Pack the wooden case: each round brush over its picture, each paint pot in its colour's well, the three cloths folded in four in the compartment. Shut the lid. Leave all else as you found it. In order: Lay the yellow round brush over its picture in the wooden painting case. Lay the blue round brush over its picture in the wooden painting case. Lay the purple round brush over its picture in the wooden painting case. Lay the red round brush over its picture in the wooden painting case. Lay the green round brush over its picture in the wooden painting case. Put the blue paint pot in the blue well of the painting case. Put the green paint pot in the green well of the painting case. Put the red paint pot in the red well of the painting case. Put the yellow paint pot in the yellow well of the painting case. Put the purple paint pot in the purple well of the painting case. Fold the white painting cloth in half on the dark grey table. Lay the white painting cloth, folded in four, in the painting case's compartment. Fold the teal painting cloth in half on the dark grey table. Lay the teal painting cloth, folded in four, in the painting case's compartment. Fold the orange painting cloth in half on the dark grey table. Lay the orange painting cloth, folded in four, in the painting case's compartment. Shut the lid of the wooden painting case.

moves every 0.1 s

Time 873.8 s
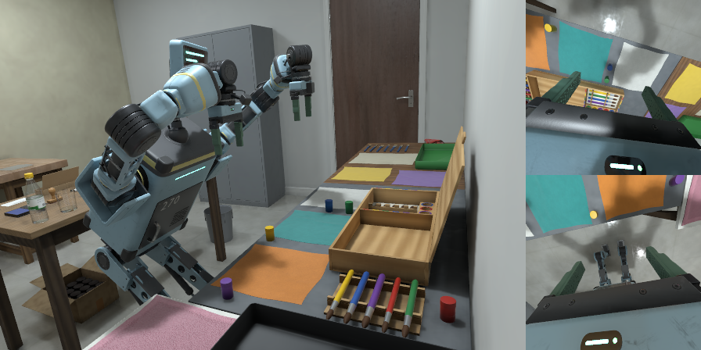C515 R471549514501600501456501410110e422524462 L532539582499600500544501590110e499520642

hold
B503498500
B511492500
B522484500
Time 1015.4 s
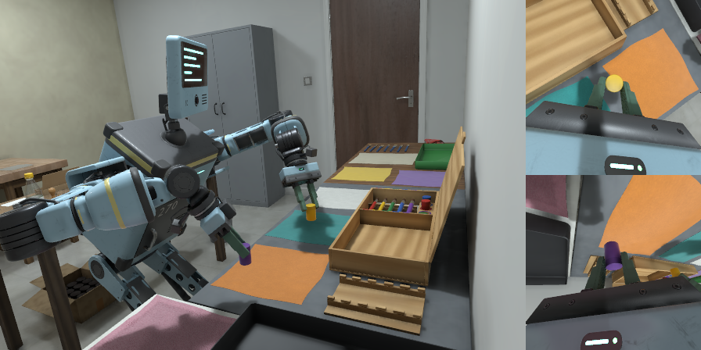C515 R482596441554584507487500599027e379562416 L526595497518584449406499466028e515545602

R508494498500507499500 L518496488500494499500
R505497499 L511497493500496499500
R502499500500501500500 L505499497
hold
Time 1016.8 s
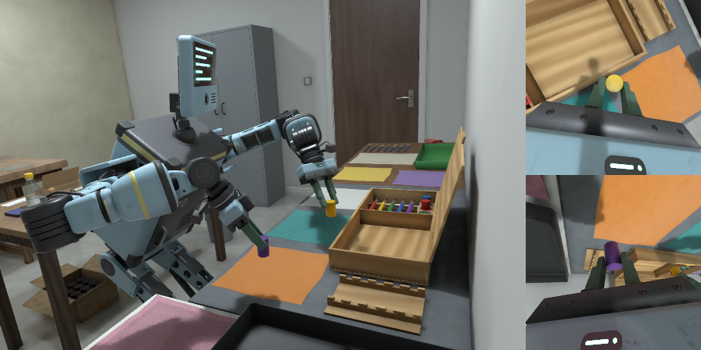C515 R493594446555584504493500600027e391562421 L540594498522584451409500459028e523545603

B518529499
B519531500
B520534500
B521535500
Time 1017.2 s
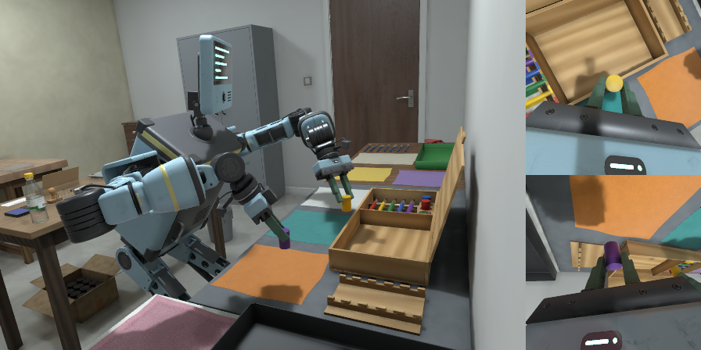C515 R506594455554584504494500600027e404562430 L554594507522584451409500459028e537545611

B522536499
B523537499
B523537500
B522537500
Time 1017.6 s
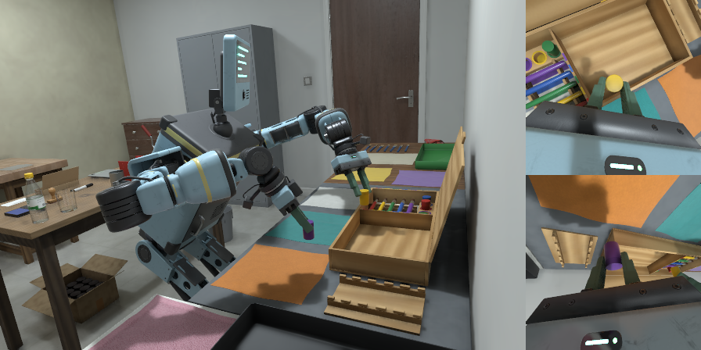C515 R523594465554584503494500600027e420562440 L570594517522584451409500460028e553545621

B521536500
B520534499
B519532499
B518530500
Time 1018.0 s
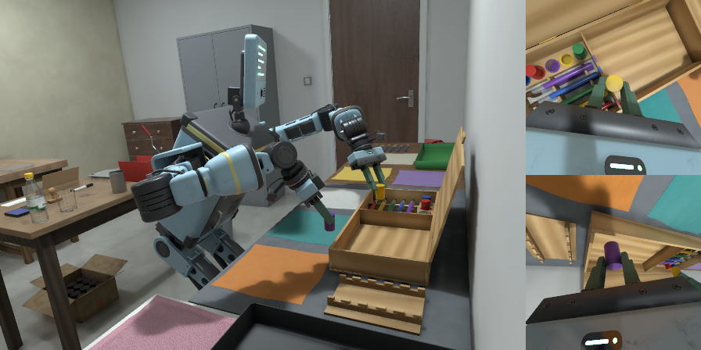C515 R537594474554584503494500600027e434562450 L585594527522584450408500460028e568545631

B517527500
B515524500
B512520500
B510516500
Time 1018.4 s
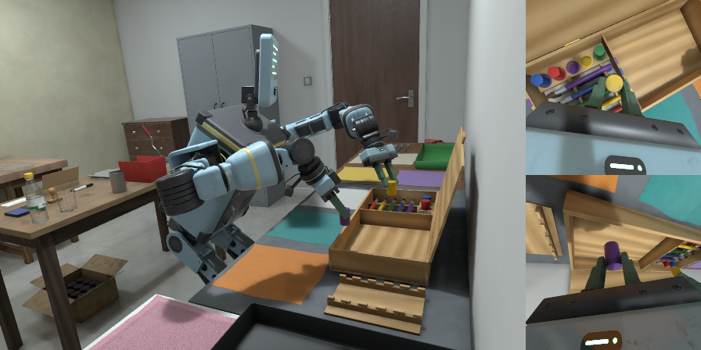C515 R548594481554584503494500600027e445562457 L596594533522584450408500460028e579545638

B507512500
B505508500
hold
hold
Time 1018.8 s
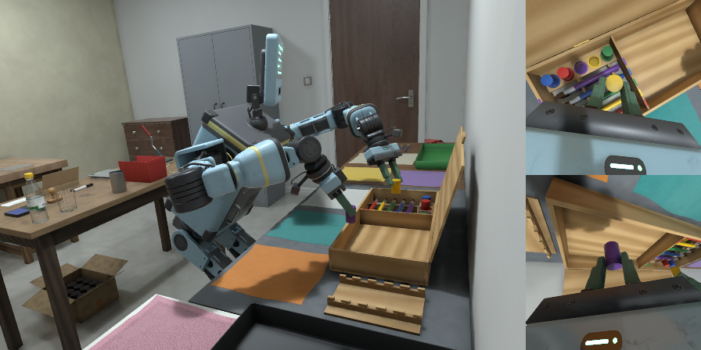C515 R552594484554584503494500600027e449562459 L599594536522584450408500460028e582545640

hold
hold
hold
L504501499
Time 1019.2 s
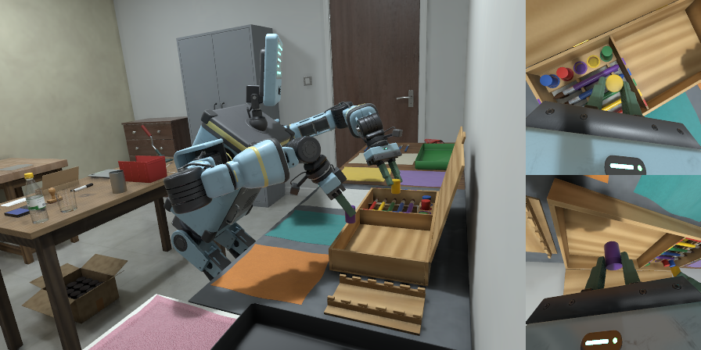C515 R551594483554584503494500600027e449562459 L599594536522584450408500460028e582545640

L508501497
L515503494
L523505491
L532508488
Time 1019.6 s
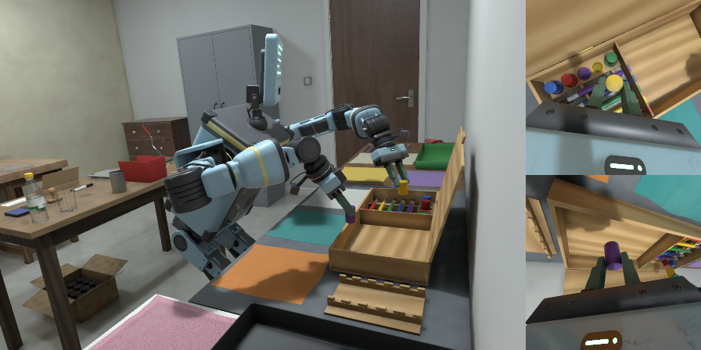C515 R551594483554584503494500600027e449562459 L605595533522584451408500460028e582548636

L537511486
L531519488
L521526492
L510527496
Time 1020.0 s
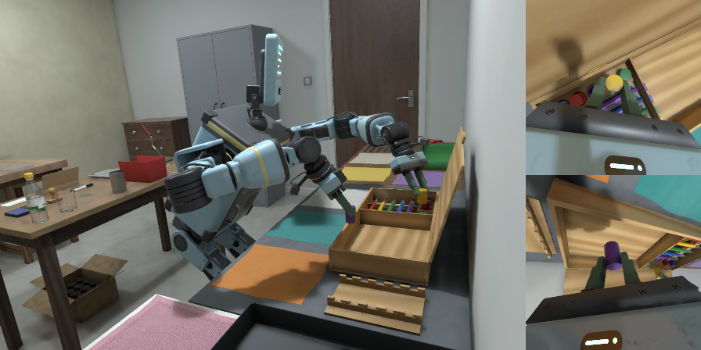C515 R552594483554584503494500600027e449562459 L618603527521584450408500460028e581556628

L503523499
L501516500
L500510500
L500504500
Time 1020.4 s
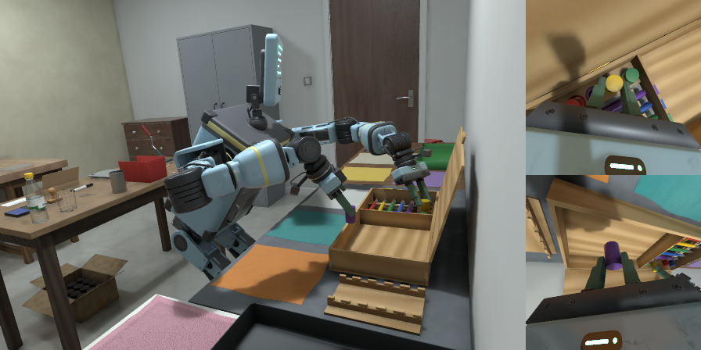C515 R552594483554584503494500600027e449562459 L619611527522584450408500460028e582560627

hold
hold
L500501500
L499502500
L499504501500499500500
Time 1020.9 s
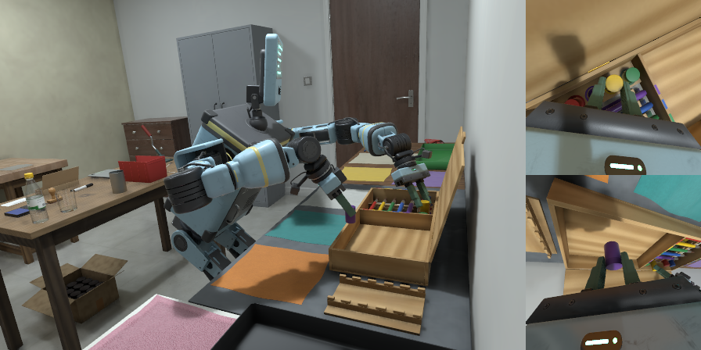C515 R551594483554584503494500600027e449562459 L619611527522584450409500460028e582561627

L499505501
L499505500
L500503500
hold
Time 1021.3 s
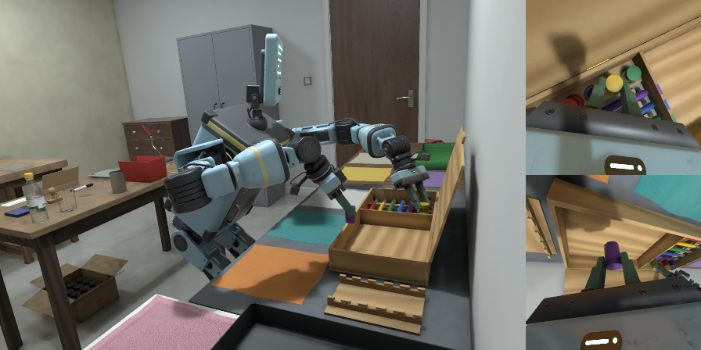C515 R551594483554584503494500600027e449562459 L619613527522584451409500459028e582561627

L500500500
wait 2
L500501500
L500502500
L500503499
L500503499
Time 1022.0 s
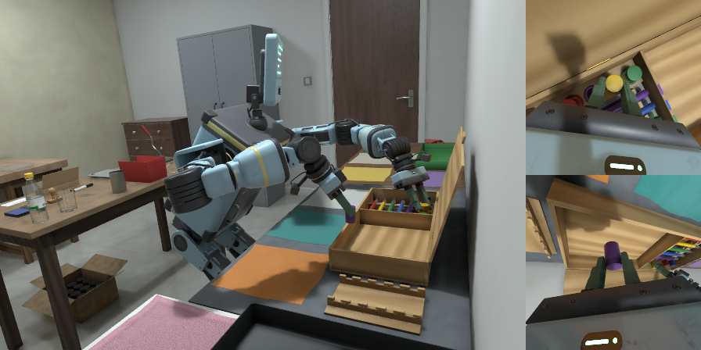C515 R551594483554584503494500600027e449562459 L619614527522584450409500459028e582562627

L500502500
L500502501
L500503501
L500503500
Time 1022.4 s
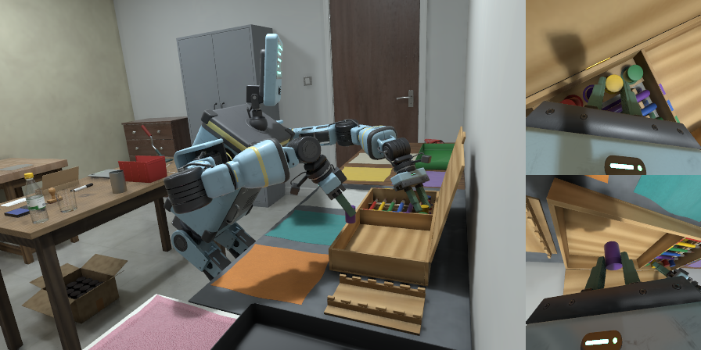C515 R551594483554584503494500600027e449562459 L619616527522584450409500459028e582563627

L500503500
L500503500
L500503500
L500502500
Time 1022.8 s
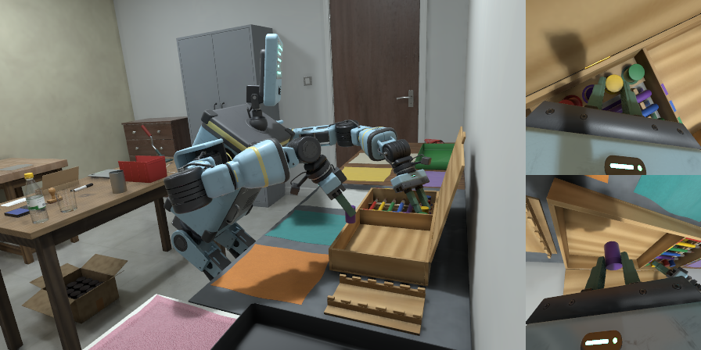C515 R551594483554584503494500600027e449562459 L619617527522584451409500459028e582563627

L500502500
L499503500
L500503500
L500503500
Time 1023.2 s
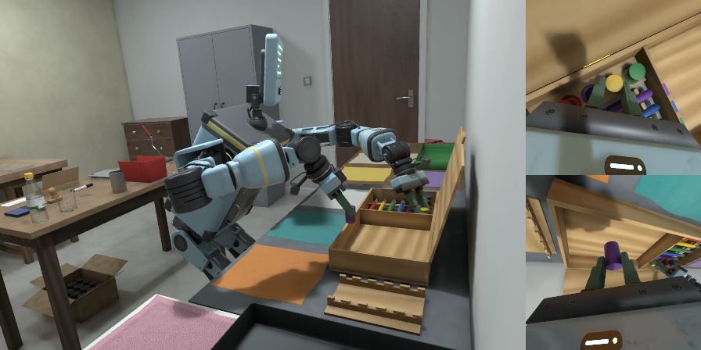C515 R551594483554584503494500600027e449562459 L619618527522584450409500459028e582564627

L500504500
L500500500
hold
hold
hold
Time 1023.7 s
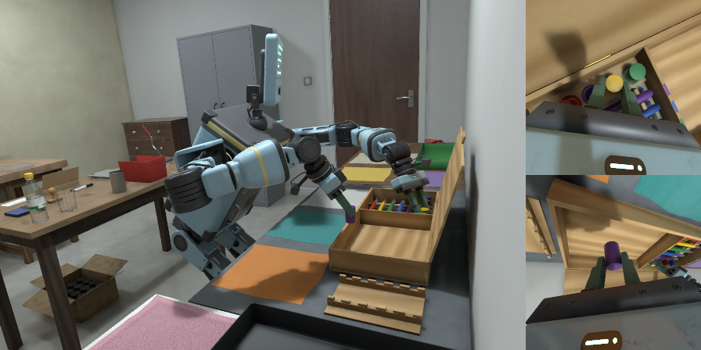C515 R551594483554584503494500600027e449562459 L619618527522584451409500459028e582564627

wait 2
L499500500500500500510
L499500500500500500506
L500500500
hold
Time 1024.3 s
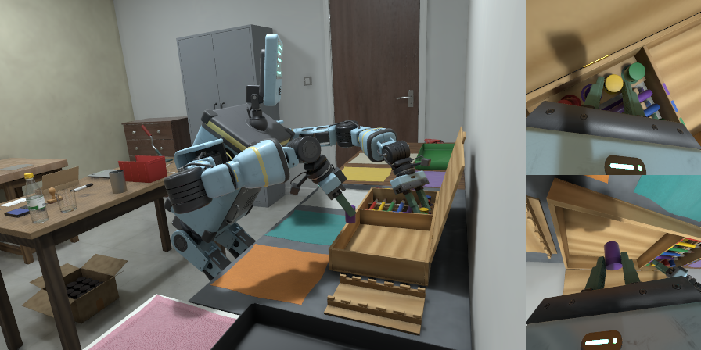C515 R551594483554584503494500600027e449562459 L619618527522584451409500459034e582564627

hold
hold
L500496501
L500491502
L499481503
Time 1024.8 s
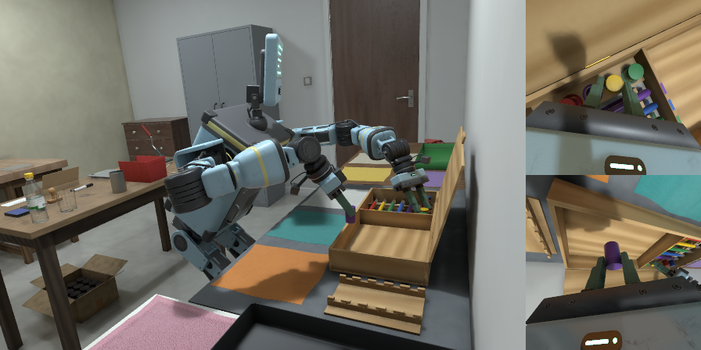C515 R551594483554584503494500600027e449562459 L619616527522584450409500459034e582563628

L497473506
L496464512
L494462519501502500500
L492471529505507501500
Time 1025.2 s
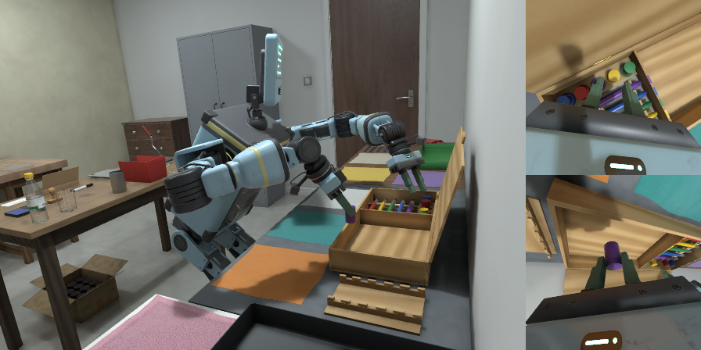C515 R551594483554584503494500600027e449562459 L616600534521585451408501461034e583555634

L490484538508512502500
R503500502500501500500 L489491545509515503500
R507500506500502500500 L489494550510515504500
R513500511500504500500 L491495551510515503500
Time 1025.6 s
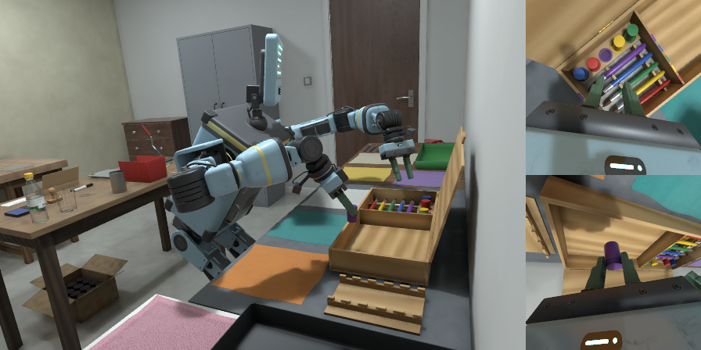C515 R554594485555584502496500600027e451561459 L613596555509591460402502482034e585552648

R518500516500506500500 L494496551510515503500
R525500522500509500500 L497498552511514502500e497493529
R531500527499510500500 L499499553512513501500
R533500529499511500500 L501500554513512500500
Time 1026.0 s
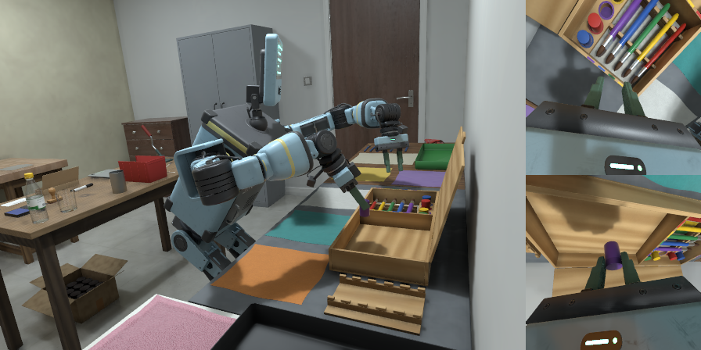C515 R566594495554584495510500600027e466559461 L612594578501597475400502503034e584549662

R534500529500511500500e547489518 L503500553513512500500
R533499529500511499500 L505500552513512500500
R533499529500511499500 L505501551513512500500
R533500529500511500500 L505501544511510499500
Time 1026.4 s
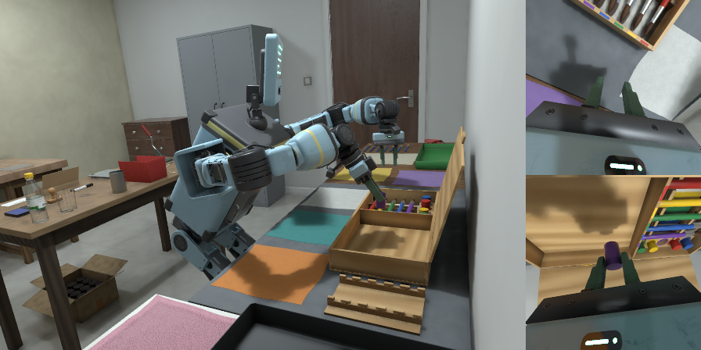C515 R579594506553584487524500597027e487555470 L615595598499600491402501519034e583549672

R533500529499512500500 L504500534508507499500
R533500529499513500500 L502500523505505500500
R533501528500512500500e537493537 L502500514504503500500
R534501527500509499500 Le499498501
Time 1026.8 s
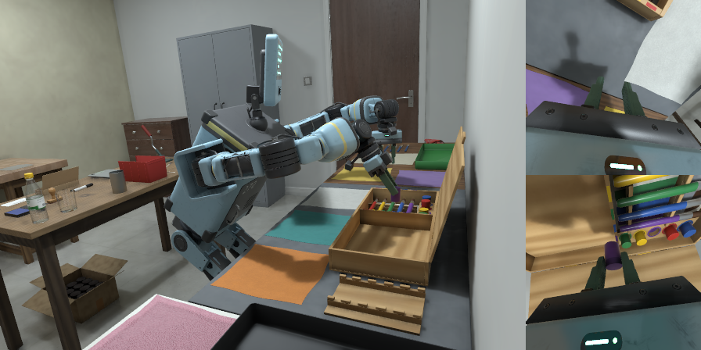C515 R596595519548584476544500590027e506553484 L617595609500600500404500528034e582549677

R535501527500505499500 L500500501
R536501527
R537503527
R538505526
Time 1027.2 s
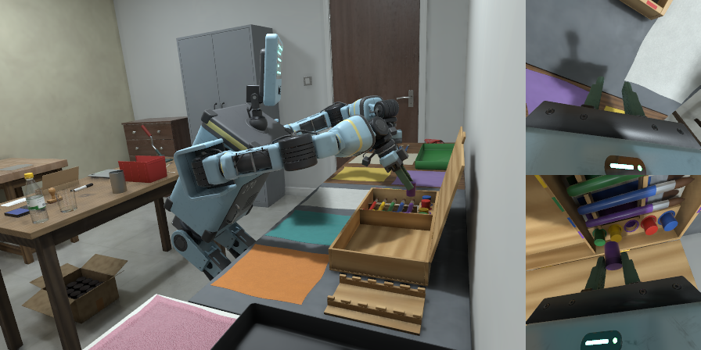C515 R613596531548584475546500589027e519553502 L617595609500600500404500528034e581548677

R536508523
R529516516
R519525508
R510527502
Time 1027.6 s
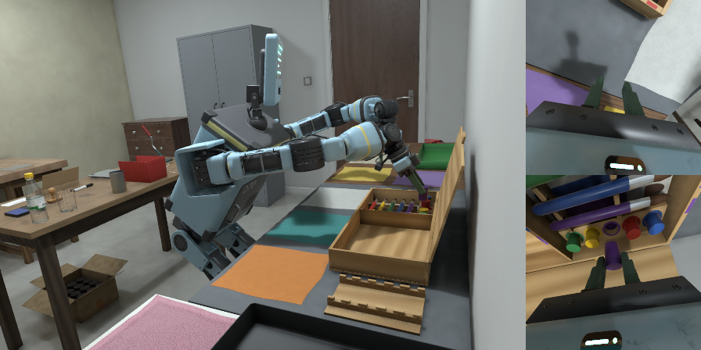C515 R624604536548584475546500589027e527559517 L617595609500600500404500528034e581548677

R503524500
R500516500
R500510500
hold
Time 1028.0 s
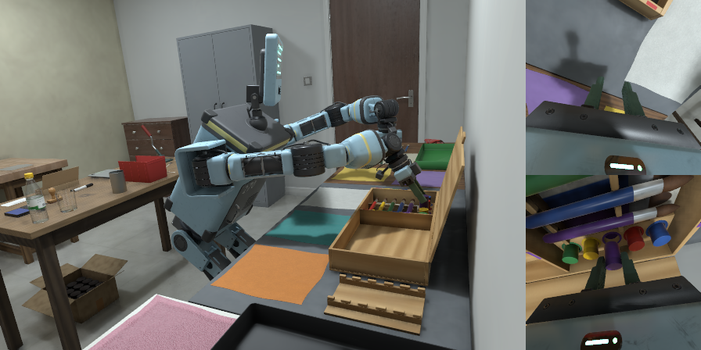C515 R624610536548584475546500589027e528563518 L616595609500600500404500528034e581548677

hold
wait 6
R500501500
R501502500
R502504500
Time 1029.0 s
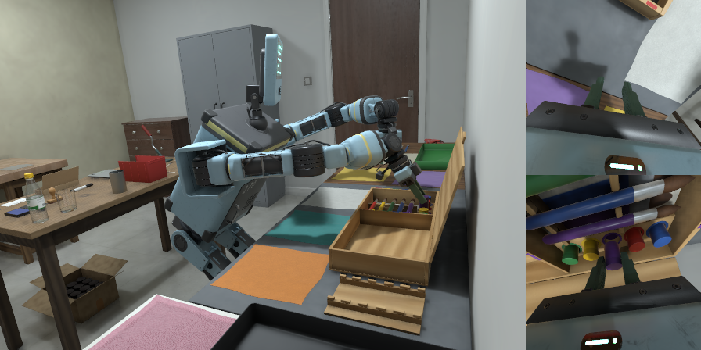C515 R624611536548584475546500589027e528563518 L616595609500600500404500528034e581548677

R503505500
R502505500
R501504500
R501503500
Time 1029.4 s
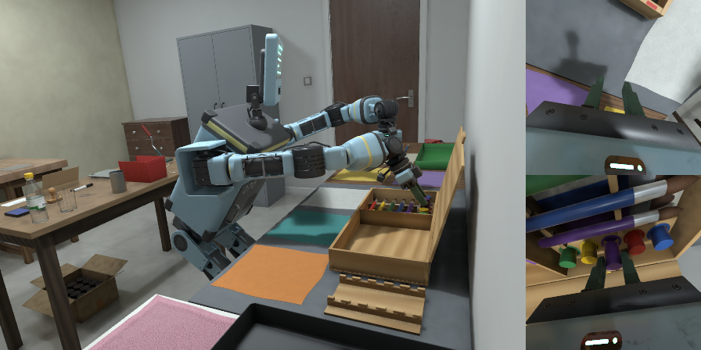C515 R625613536548584475546500589027e528565519 L617595609500600500404500528034e581548677

hold
R500501500
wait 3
R500500500
R500501501
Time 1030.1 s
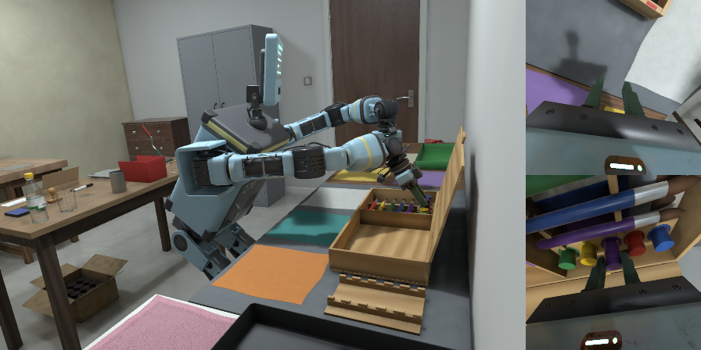C515 R625613536548584475546500589027e528565519 L617595609500600500404500528034e581548677

R500503501
R500503500
R500503500
R500503500
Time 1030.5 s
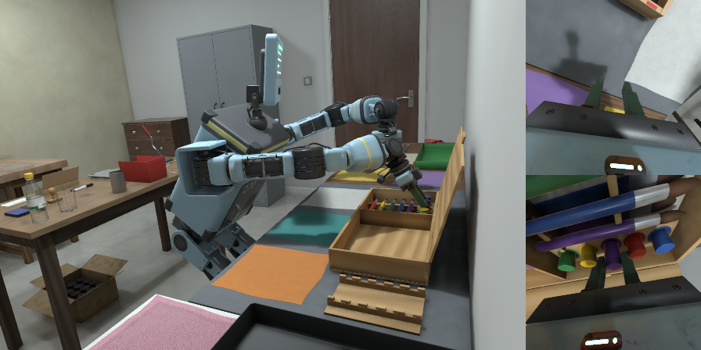C515 R625615536548584475546500589027e528566519 L617595609500600500404500528034e581548677

R500503500
R500503500
R500503500
R500503500
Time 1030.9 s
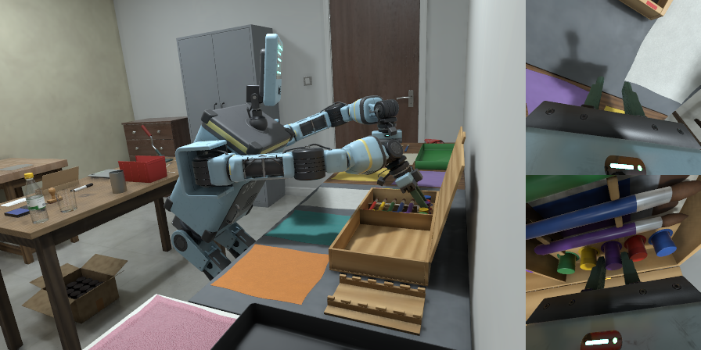C515 R625616536548584475546500589027e528566519 L617595609500600500404500528034e581548677

R500502500
R500502500
R500503500
R500503500
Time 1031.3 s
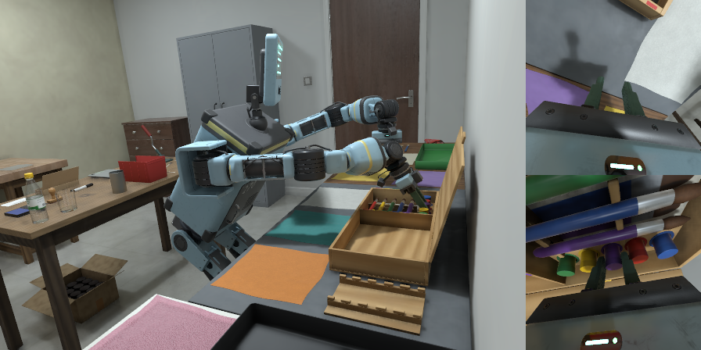C515 R625617536548584475546500589027e528567519 L616595609500600500404500528034e581548677

R500503500
R500502501
R500502501
hold
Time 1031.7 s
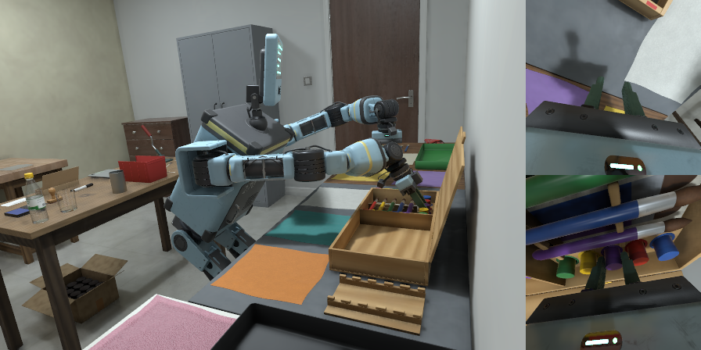C515 R625618536548584475546500589028e528568519 L616595609500600500404500528034e581548677

R500500500
hold
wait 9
R500500500500500500510
R500500500500500500505
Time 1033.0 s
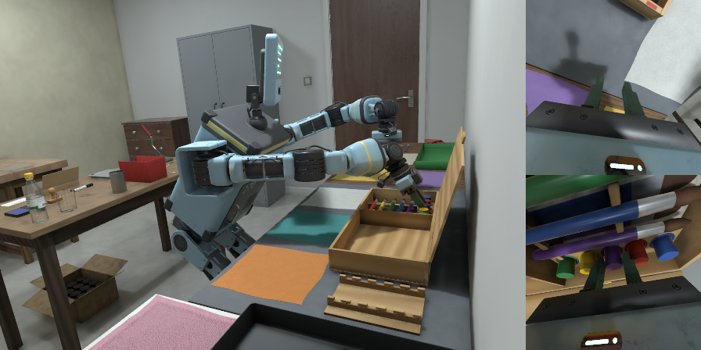C515 R625618536548584475546500589037e528568519 L616595609500600500404500528034e581548677

hold
hold
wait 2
R499496500
R498491501
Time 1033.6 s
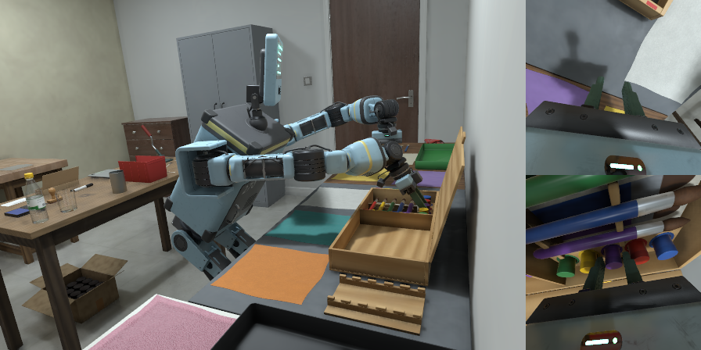C515 R625617537548584475546500589032e528567519 L617595609500600500404500528034e581548677

R496482502
R494474502
R491466500
R487462498500498501500
